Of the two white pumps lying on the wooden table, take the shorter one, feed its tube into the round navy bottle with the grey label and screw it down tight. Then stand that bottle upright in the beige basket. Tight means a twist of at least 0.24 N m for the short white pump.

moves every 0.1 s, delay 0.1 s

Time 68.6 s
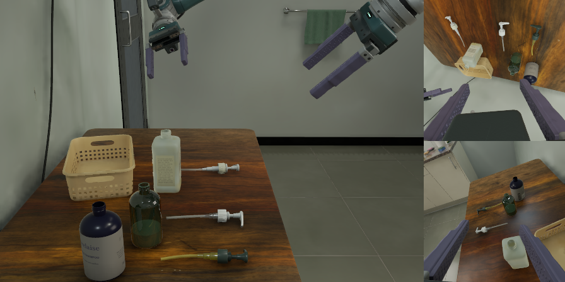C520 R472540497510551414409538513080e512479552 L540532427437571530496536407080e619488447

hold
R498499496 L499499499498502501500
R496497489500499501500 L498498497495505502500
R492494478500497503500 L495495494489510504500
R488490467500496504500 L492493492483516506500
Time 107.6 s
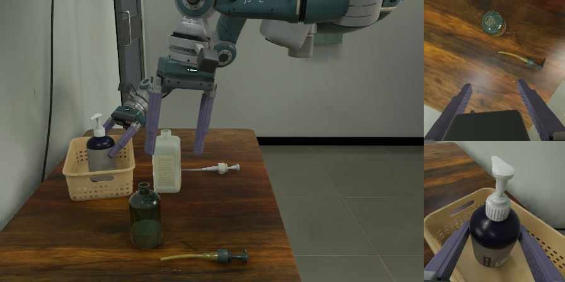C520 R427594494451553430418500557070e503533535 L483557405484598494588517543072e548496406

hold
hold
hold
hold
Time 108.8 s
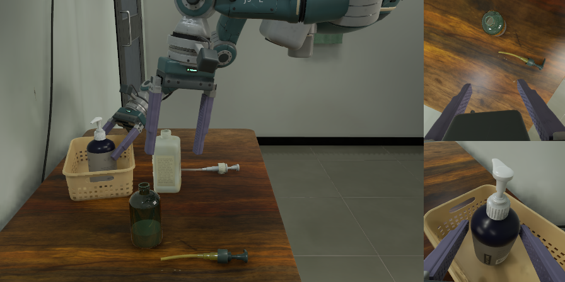C520 R428594496451553430418500557080e504533536 L483557405484598494588517543072e548496406

R517473524
R518468525500500500500
R517467524
R513471519
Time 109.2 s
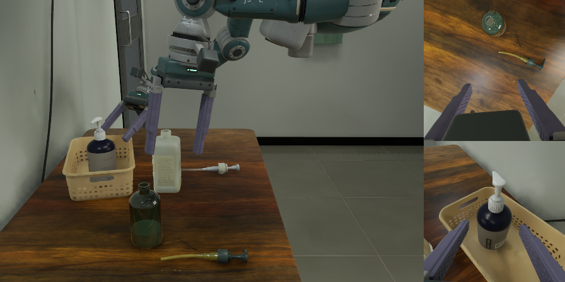C520 R434584505451553431418500557080e515529548 L483557405484598494588517543072e548496406

R509478513
R505486507
R502494503
hold
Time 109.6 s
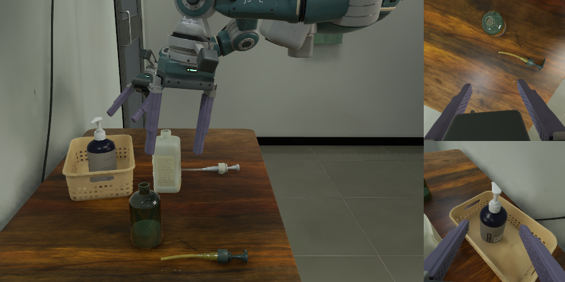C520 R439574511451553431418500557080e521525555 L483557405484598494588517543072e548496406

hold
R500500500
hold
hold
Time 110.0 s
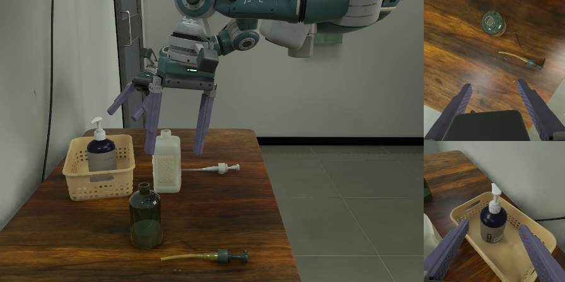C520 R439574511451553431418500557080e521524555 L483557405484598494588517543072e548496406

hold
hold
hold
hold
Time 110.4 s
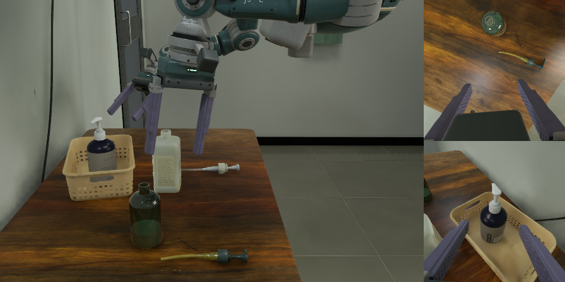C520 R439574511451553430418500557080e521524555 L483557405484598494588517543072e548496406

done
